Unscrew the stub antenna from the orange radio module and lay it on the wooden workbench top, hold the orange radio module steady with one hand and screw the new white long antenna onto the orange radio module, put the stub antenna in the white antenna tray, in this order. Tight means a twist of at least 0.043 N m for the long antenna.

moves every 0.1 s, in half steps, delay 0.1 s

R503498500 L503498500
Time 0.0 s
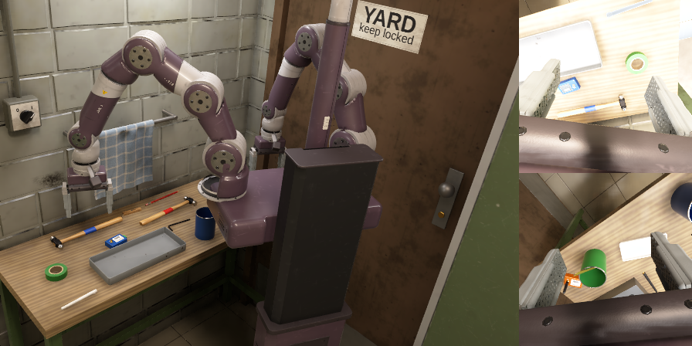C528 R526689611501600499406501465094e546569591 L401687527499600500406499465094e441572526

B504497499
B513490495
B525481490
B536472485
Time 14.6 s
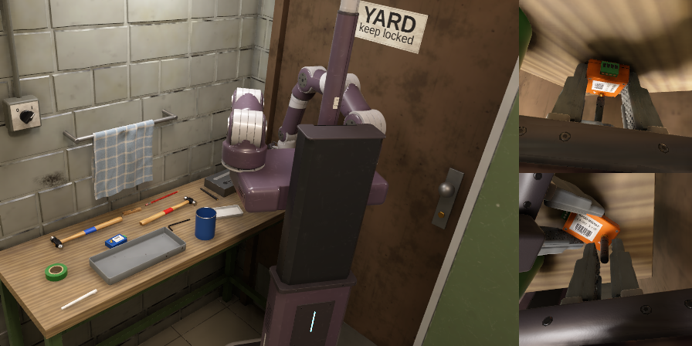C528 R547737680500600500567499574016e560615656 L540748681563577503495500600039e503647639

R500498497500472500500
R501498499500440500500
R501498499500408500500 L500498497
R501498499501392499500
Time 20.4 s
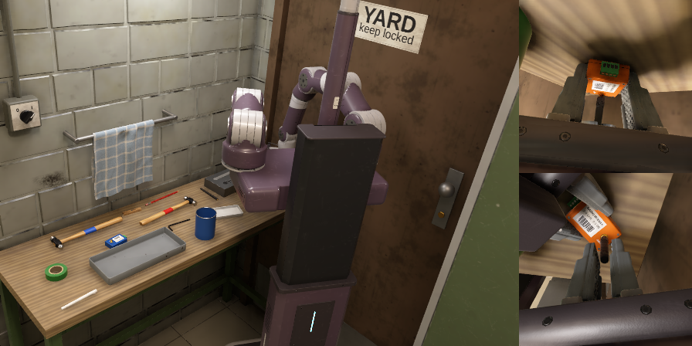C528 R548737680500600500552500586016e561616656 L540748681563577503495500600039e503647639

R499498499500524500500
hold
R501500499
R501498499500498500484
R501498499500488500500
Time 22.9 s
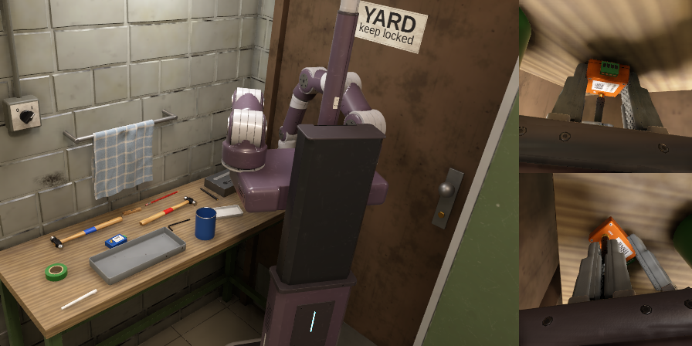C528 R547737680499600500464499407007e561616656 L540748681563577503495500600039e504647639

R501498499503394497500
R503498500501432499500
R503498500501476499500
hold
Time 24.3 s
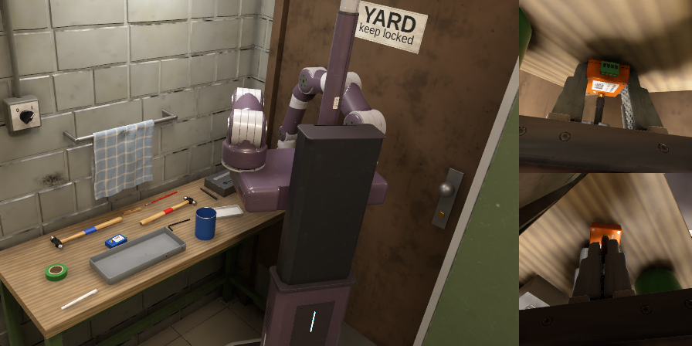C528 R547737680499600500534500406007e561616656 L540748681563577503495500600039e503647639

R503498500501512499509
R504498498501528499500
R501498499500562500500
R501498499501594501500
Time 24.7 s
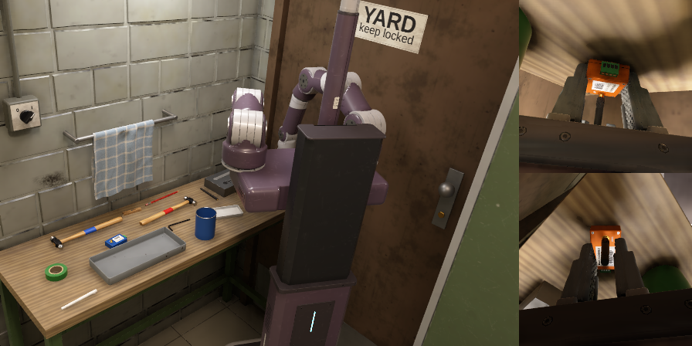C528 R547737680500600500519500402020e561616655 L540748681563577503495500600039e503647639

R500498500501610501500
R499498499499612501500
R499498499499612501500
R501498499499612501500
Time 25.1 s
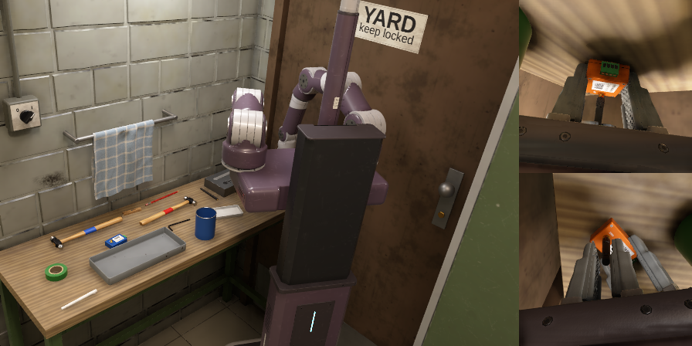C528 R547737680500600500443500418016e561616655 L540748681563577503495500600039e503647639

R501498499500612500500
R500498497500612500500
R500500497500610503500
R500498497500612503500
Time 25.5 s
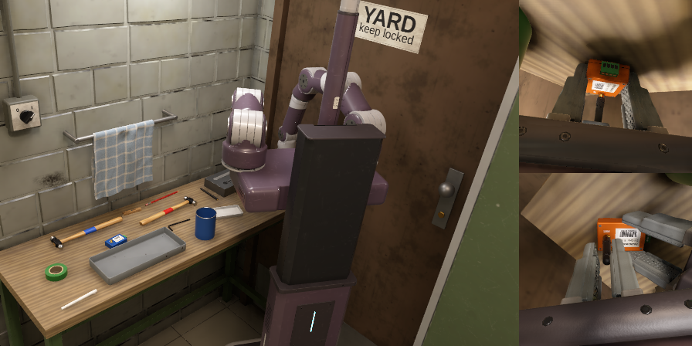C528 R547737680500600500401500485016e561616655 L540748681563577503495500600039e503647639

R501498499499614501500
R500498500500612500500
R501498499500612500500
R500498497501612501500
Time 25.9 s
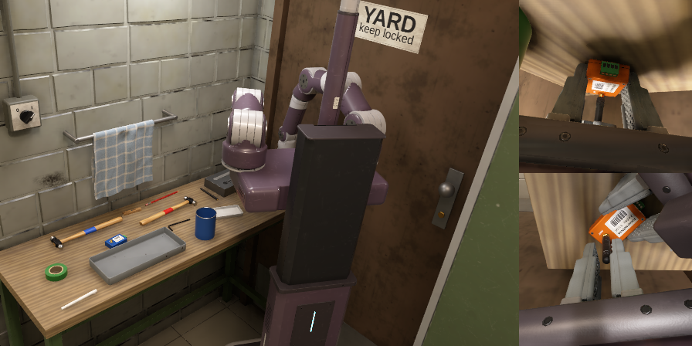C528 R547737680500600500422500562016e561616655 L540748681563577503495500600039e503647639

R500498497500612503500
R500498497500612503500
R501498499499612501500
R500498497500612500500
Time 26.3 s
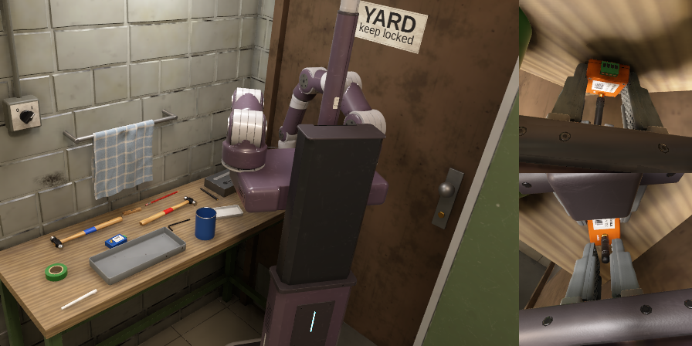C528 R547737680500600500493500600016e561616655 L540748681563577503495500600039e503647639

R499498499500614500500
R499498499501604501500
R501500499501564501500
R501498499500524500500
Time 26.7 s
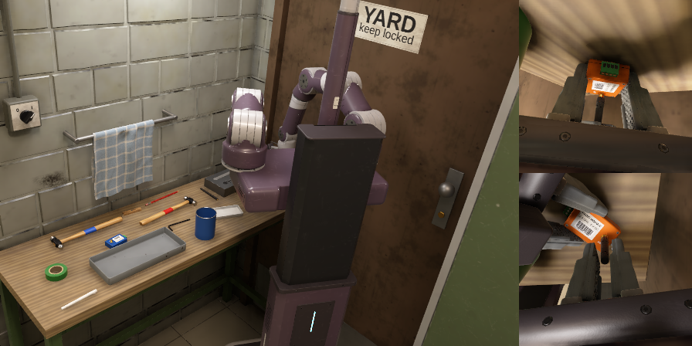C528 R547737680500600501564499577016e561616655 L540748681563577503495500600039e503647639

R501498499
R500498497500500500500
hold
R500498497500498500484
R500498500500488500500
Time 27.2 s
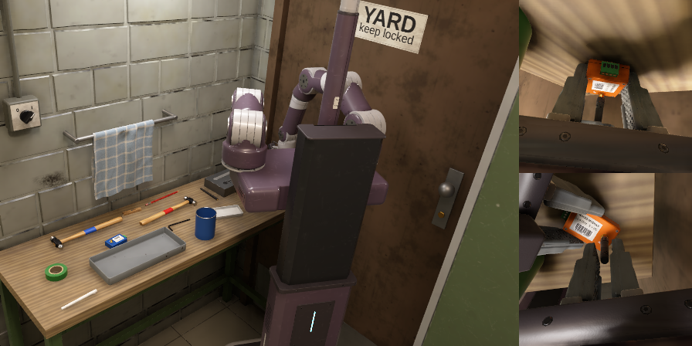C528 R547737680500600500568500574016e561616655 L540748681563577503495500600039e503647639

R500498500500472500500
R500498500500440500500
R501498499501408499500
R501498499501392499500
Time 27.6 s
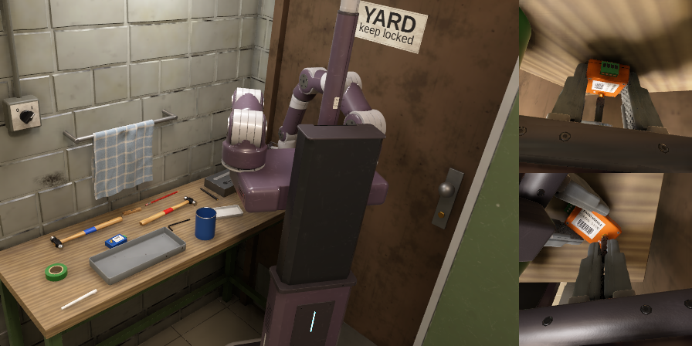C528 R547737680500600500549500587007e561616655 L540748681563577503495500600039e503647639

R500498497501388499500
R500498497501388499500
R501498499501388499500
R501498499501388499500
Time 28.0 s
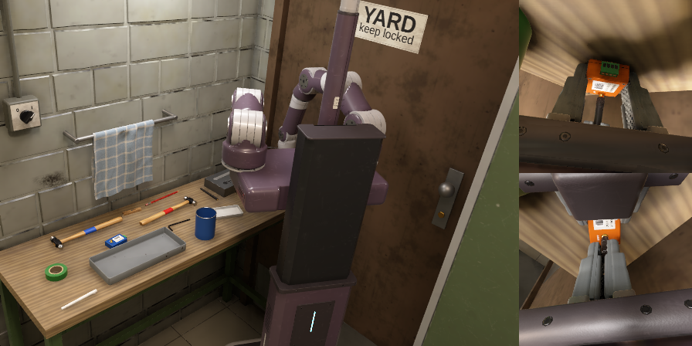C528 R547737680500600500470500596007e561616655 L540748681564577503495500600039e503647639

R501498499501388499500
R501498499501388499500
R501498499501388499500
R501498499503388497500
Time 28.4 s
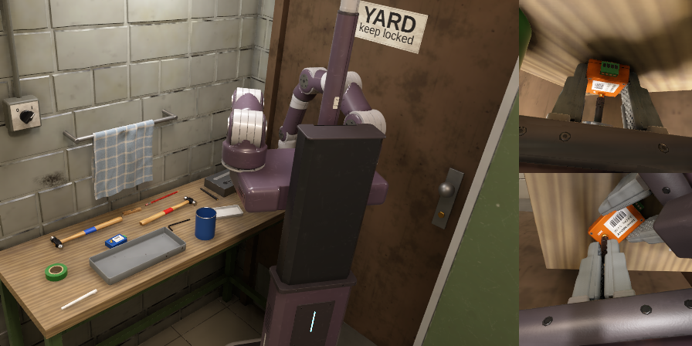C528 R547737680499600500410499543007e561616655 L540748681563577503495500600039e503647639

R501498496503386497500
R501500496501388499500
R503500497500390497500
R503500497501388499500
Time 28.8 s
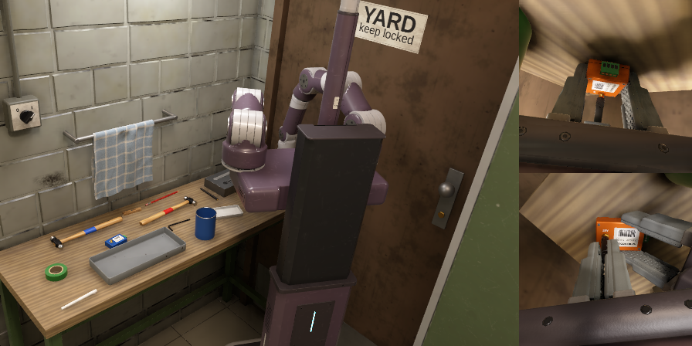C528 R547737680499600500407499463007e561616655 L540748681563577503495500600039e503647639

R503500497503388497500
R503500497503388497500
R503500497501388499500
R504500498501388499500
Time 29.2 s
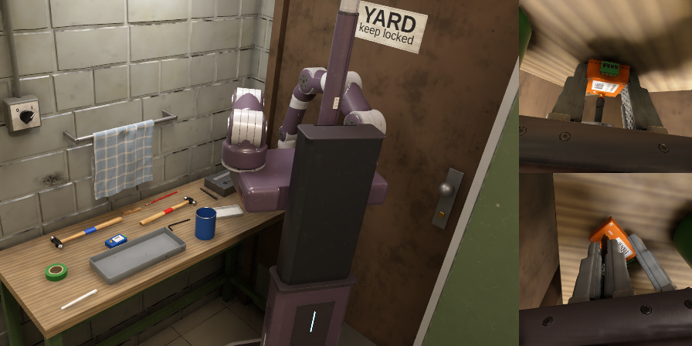C528 R547737680499600500464500407007e561616655 L540748681563577503495500600039e504647639

R503500500503394497500
R503500500503434497500
R503500500501476499500
hold
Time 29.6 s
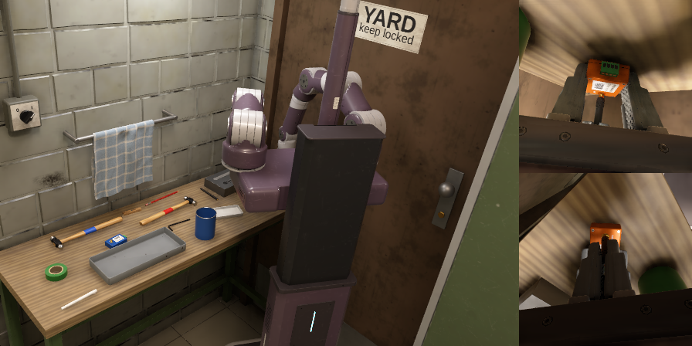C528 R547737680500600500531500405007e561616655 L540748681563577503495500600039e504647639

hold
R501498499500500500500
hold
hold
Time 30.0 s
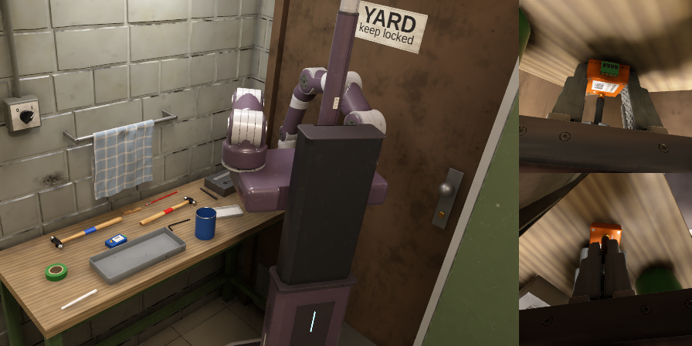C528 R547737680499600499534500406007e561616655 L540748681563577503495500600039e504647639

hold
R500498497500500500500
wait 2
R501498499
R501498499500500500515
R501498499501508499509
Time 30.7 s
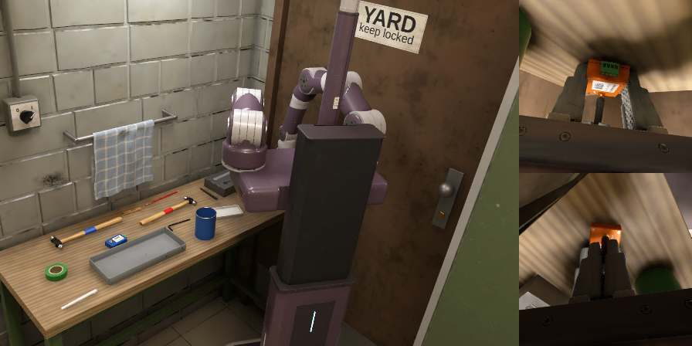C528 R547737680499600499534499406010e561616655 L540748681563577503495500600039e503647639

R503500500503520497500
R501500499501548499500
R501498499501584501500
R501498499501606501500
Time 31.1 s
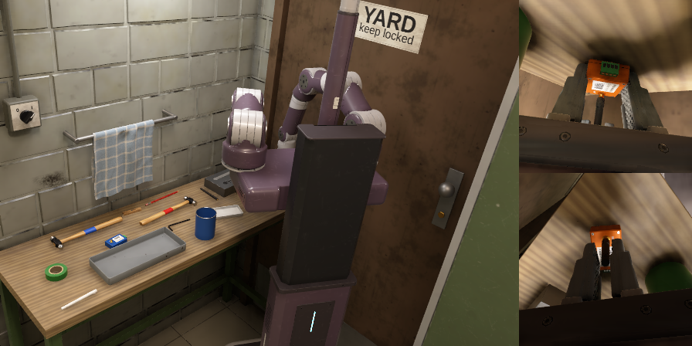C528 R547737680500600500509500400016e561616655 L540748681563577503495500600039e503647639

R500498497499612501500
R500498497499612501500
R501498499499612501500
R501498499499612501500
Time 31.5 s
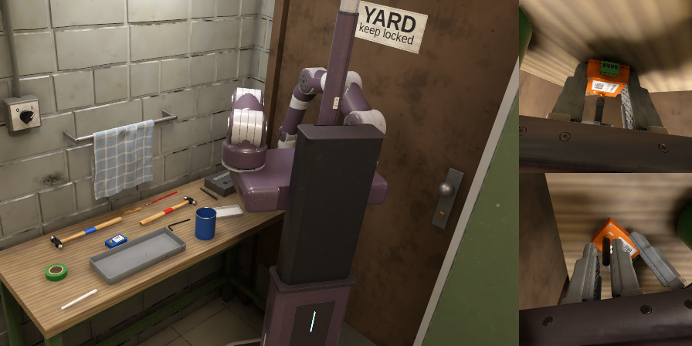C528 R547737680500600500434500425016e561616655 L540748681563577503495500600039e503647639

R500498497500614500500
R500498497500612500500
R500498497500610503500
R500498500500610503500
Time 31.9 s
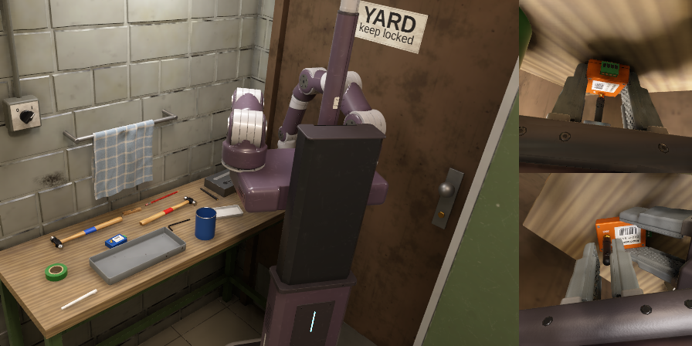C528 R547737680500600500400500498016e561616655 L540748681563577503495500600039e503647639

R501498499499612501500
R500498497500612500500
R500500497500612500500
R500500497501610501500
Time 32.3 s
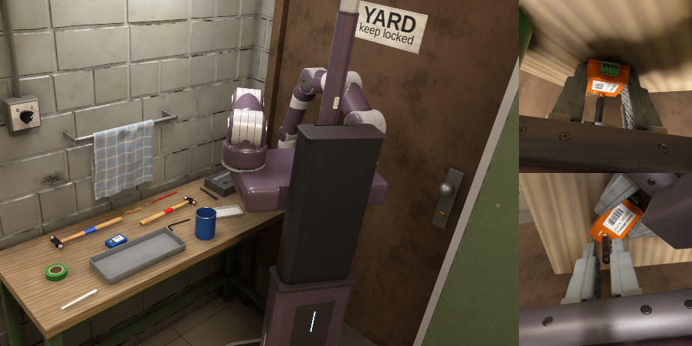C528 R547737680500600500431500572016e561616655 L540748681563577503495500600039e503647639

R501498499500612503500
R500496497500612503500
R500498497499612501500
R500500497500612500500
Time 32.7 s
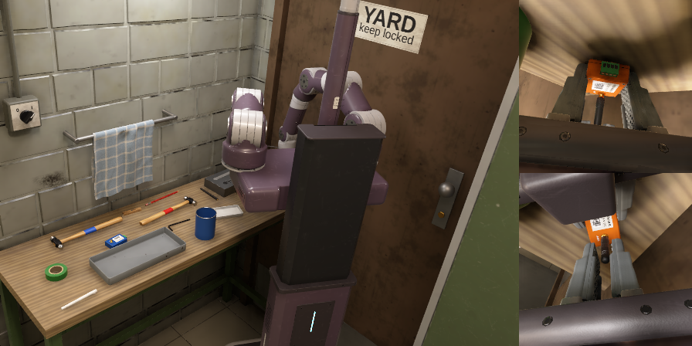C528 R547737680500600500505500600016e561616655 L540748681563577503495500600039e503647639

R500498500500612500500
R500498500500584500500
R501498499500540500500
hold
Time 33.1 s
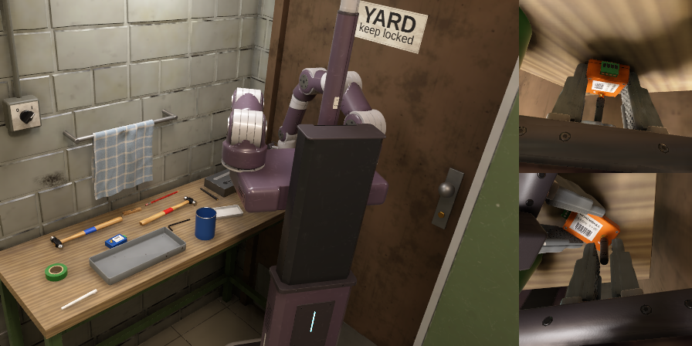C528 R547737680500600500567500574016e561616655 L540748681563577503495500600039e503647639

R500498497501500501500
hold
hold
R501498499500498500484
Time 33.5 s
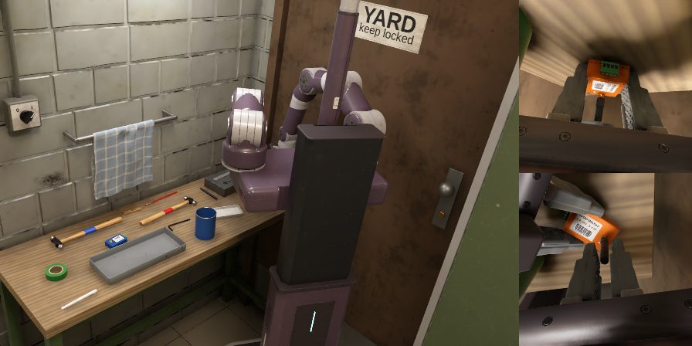C528 R547737680500600500568500573016e561616655 L540748681563577503495500600039e503647639

R501498499500488500500
R499498499500472500500
R500498500501440499500
R500498500501408499500
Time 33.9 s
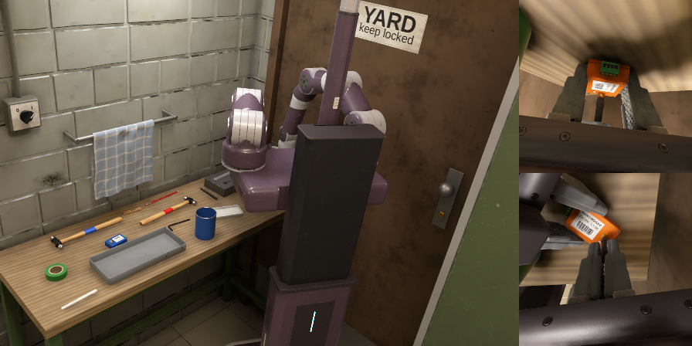C528 R547737680500600500556500583007e561616655 L540748681563577503495500600039e503647639

R501498499501390499500
R500498497501388499500
R500498497501388499500
R501498499501388499500
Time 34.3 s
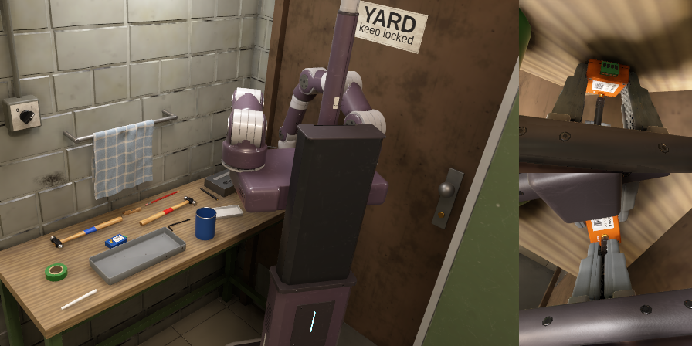C528 R547737680500600500481500598007e561616655 L540748681564577503495500600039e503647639

R501498499501388499500
R501498499501388499500
R501498499503388497500
R501498499503388497500
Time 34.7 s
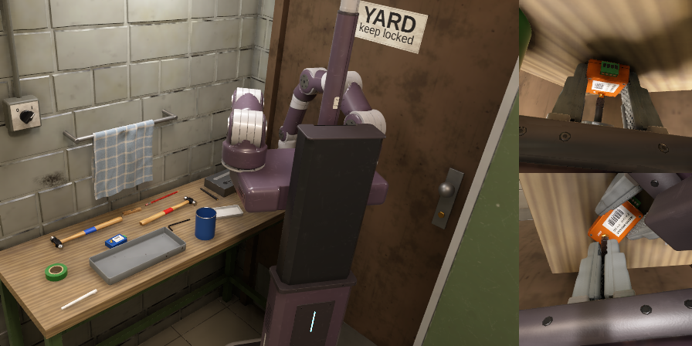C528 R547737680499600500415499553007e561616655 L540748681564577503495500600039e503647639

R500498497501386499500
R500498497500388497500
R503498497501390499500
R503498497501388499500
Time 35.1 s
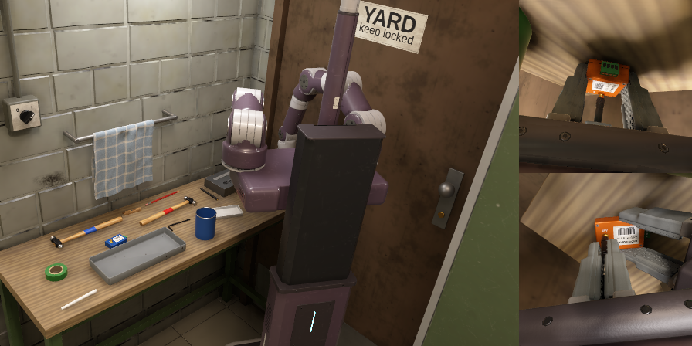C528 R547737680500600500403500474007e561616655 L540748681563577503495500600039e503647639

R503498497503388497500
R503498497503388497500
R503500497501390499500
R503500497500388497500
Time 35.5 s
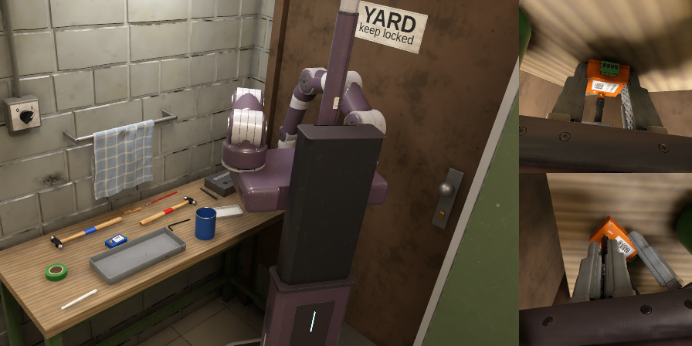C528 R547737680499600500454500411007e561616655 L540748681563577503495500600039e504647639

R504500498503388497500
R503500500503396497500
R503500500501436499500
R503500500501476499500
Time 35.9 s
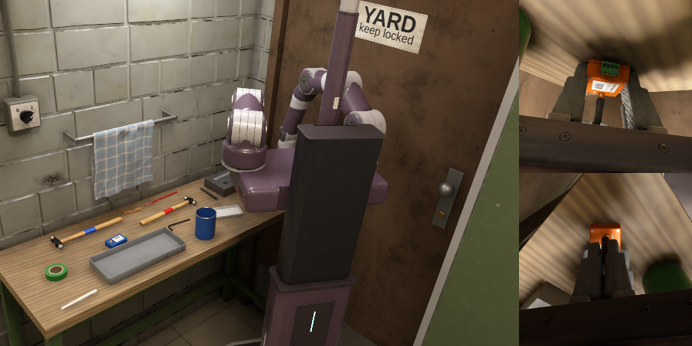C528 R547737680500600500528500404007e561616655 L540748681563577503495500600039e504647639

hold
hold
R501498499500500500500
hold
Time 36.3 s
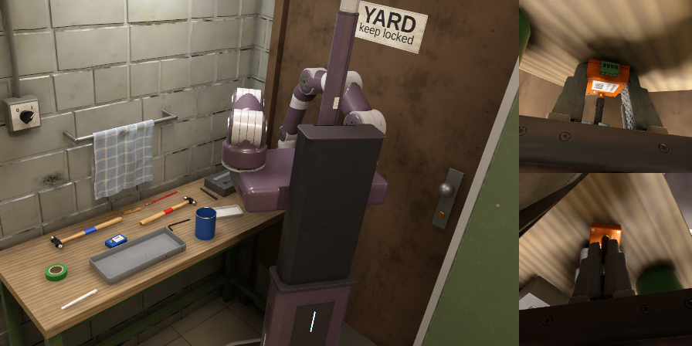C528 R547737680499600500532500405007e561616655 L540748681563577503495500600039e504647639

hold
hold
R500498497500500500500
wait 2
R501498499
R500498497500500500500
hold
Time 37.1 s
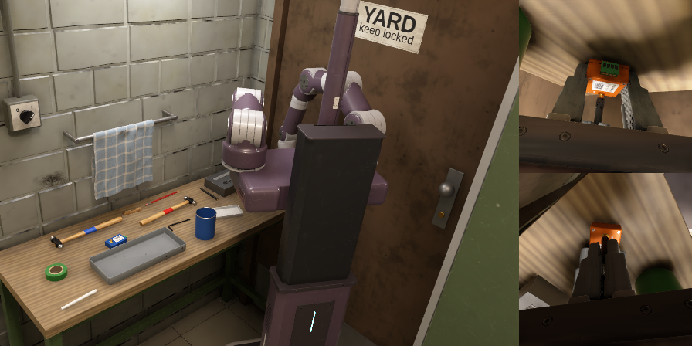C528 R547737680499600499533500406007e561616655 L540748681563577503495500600039e503647639

hold
hold
hold
R503498500501514499515
R503500500501532499509
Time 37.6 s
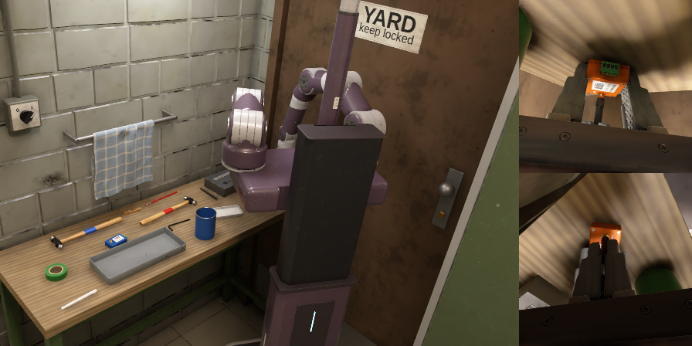C528 R547737680499600499533500405010e561616655 L540748681563577503495500600039e503647639

R503500500501564499500
R501498499501594501500
R501498499501610501500
R501498499499610501500
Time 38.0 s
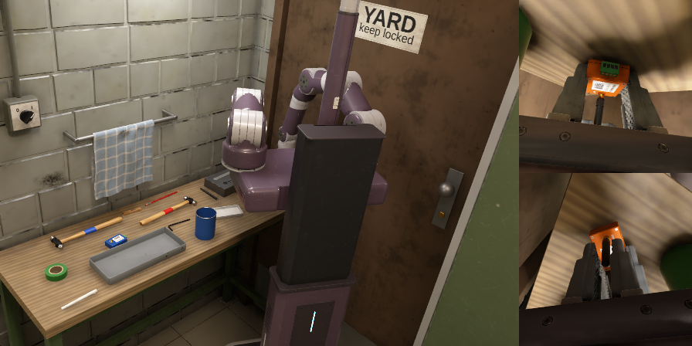C528 R547737680500600501480501402016e561616655 L540748681563577503495500600039e503647639

R499498499499612501500
R499498499499614501500
R500498497499612501500
R501498499501612501500
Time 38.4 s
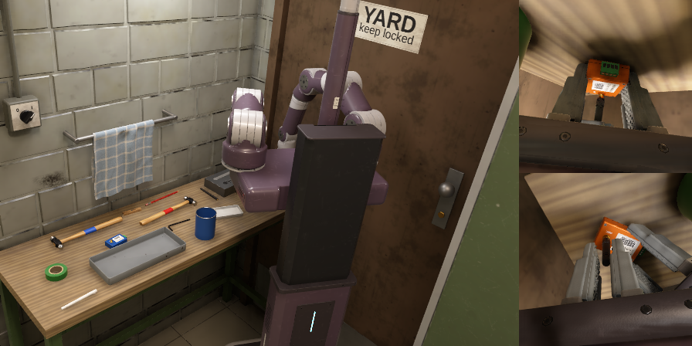C528 R547737680500600500414500448016e561616655 L540748681563577503495500600039e503647639

R501498499501612501500
R500498497499612501500
R499498499499612501500
R500498500499612501500
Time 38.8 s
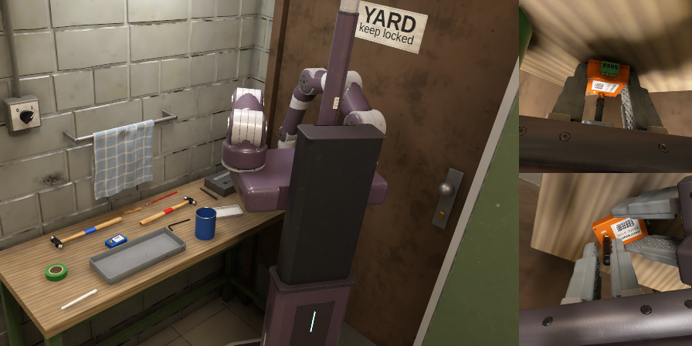C528 R547737680500600500404500528016e561616655 L540748681563577503495500600039e503647639

R501498499501610501500
R500498497501612501500
R500498497500612503500
R500498497499612501500
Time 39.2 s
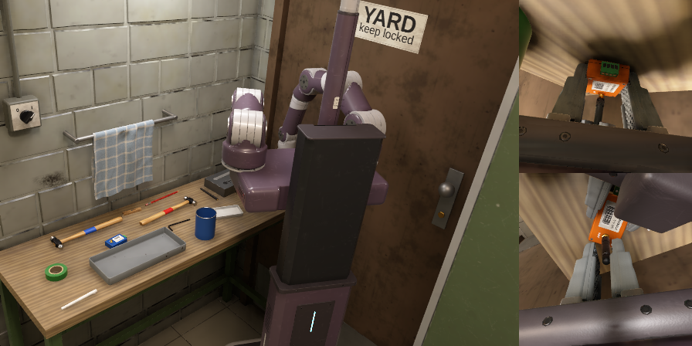C528 R547737680500600500455500589016e561616655 L540748681563577503495500600039e503647639

R501498499499612501500
R500498500500612500500
R500498500501614501500
R500498497501604501500
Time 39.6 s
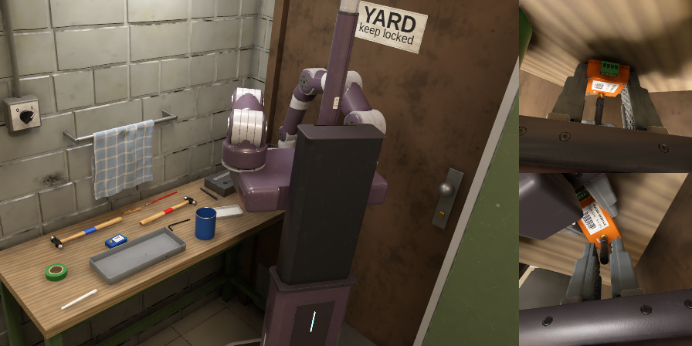C528 R547737680500600500535500594016e561616655 L540748681563577503495500600039e503647639

R500498497500566500500
R500498497
R500498497500504500500
hold
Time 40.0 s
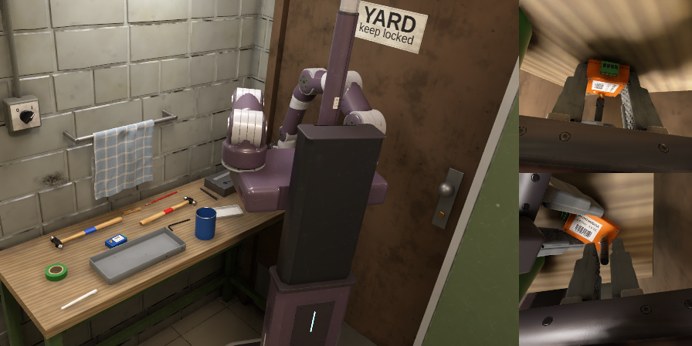C528 R547737680500600500569500572016e561616655 L540748681563577503495500600039e503647639

hold
R501498499500488500484
R501498499500470500500
R500498500500438500500
R500498500501408499500
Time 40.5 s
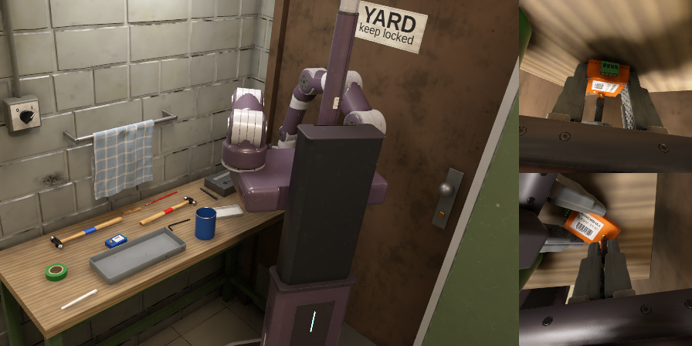C528 R547737680500600500561500579007e561616655 L540748681563577503495500600039e503647639

R501498499501392499500
R501498499501388499500
R501498499501386499500
R500498497501388499500
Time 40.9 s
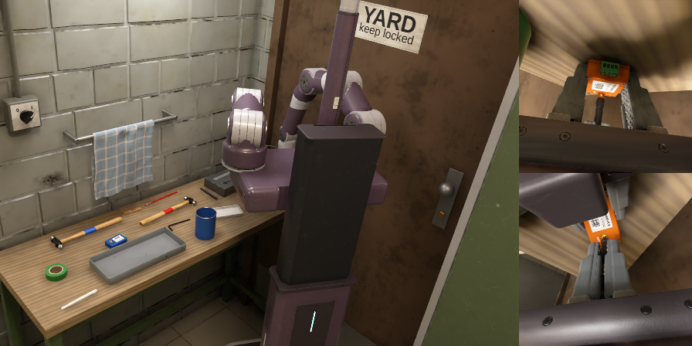C528 R547737680500600500493500600007e561616655 L540748681564577503495500600039e503647639

R500498497501388499500
R501498499501386499500
R501498499501388499500
R501498499503388497500
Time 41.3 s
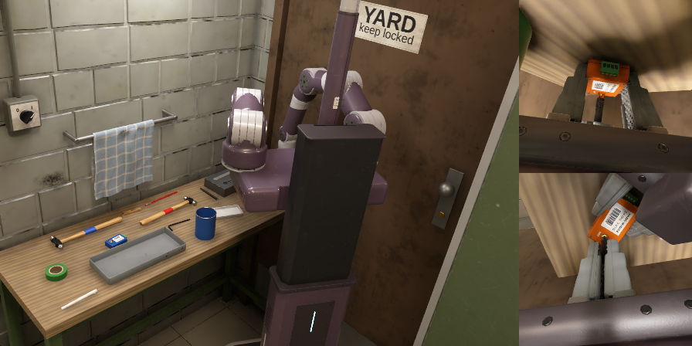C528 R547737680499600500421499562007e561616655 L540748681564577503495500600039e503647639

R501498499503388497500
R501498499501388499500
R503498497500388497500
R503500497503388497500
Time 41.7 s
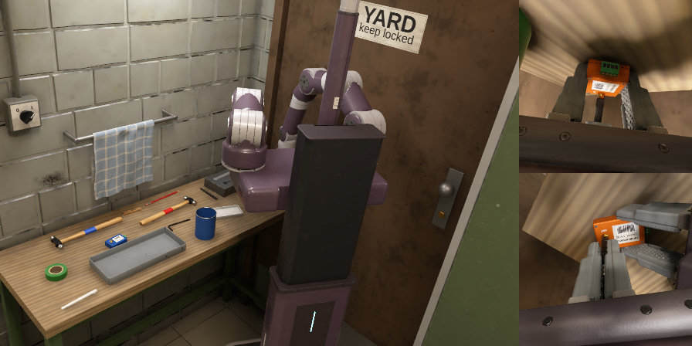C528 R547737680499600500401499484007e561616655 L540748681563577503495500600039e503647639

R503500497501388499500
R503500497500388497500
R503500497501388496500
R503500497503388497500
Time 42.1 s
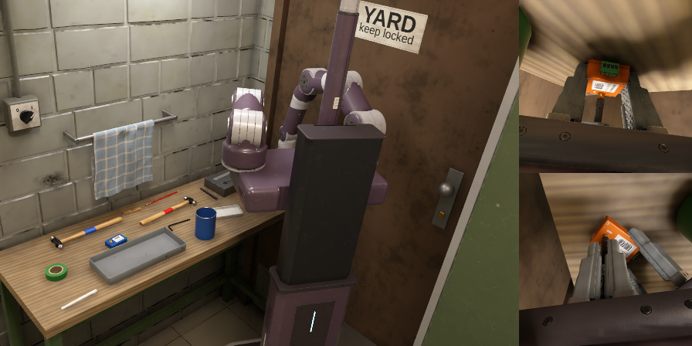C528 R547737680499600500444499417007e561616655 L540748681563577503495500600039e504647639

R503500497501388499500
R504500498501396499500
R503500500503434497500
hold
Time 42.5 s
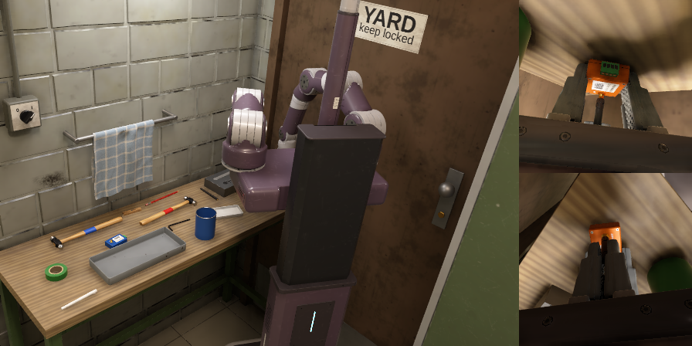C528 R547737680499600499521500402007e561616655 L540748681563577503495500600039e504647639

R503500500501496499500
hold
hold
R501498499500500500500
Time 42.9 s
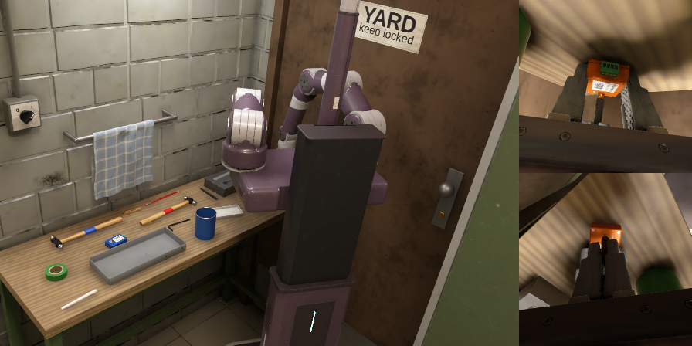C528 R547737680499600500532500405007e561616655 L540748681563577503495500600039e504647639

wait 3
R500498497500500500500
hold
hold
R501498499
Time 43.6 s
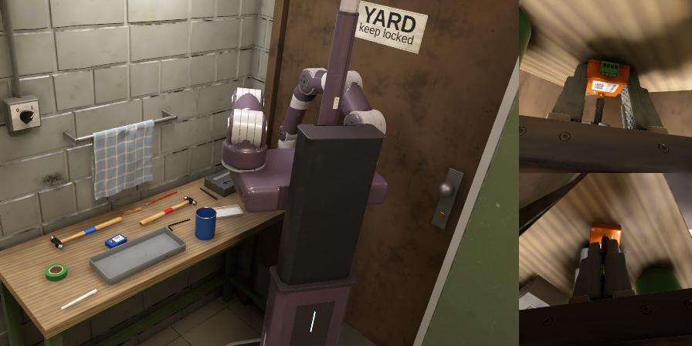C528 R547737680499600499533500406007e561616655 L540748681563577503495500600039e503647639

R501498499500500500514
R501498499501508499509
R503500500503522497500
R501500499501550499500
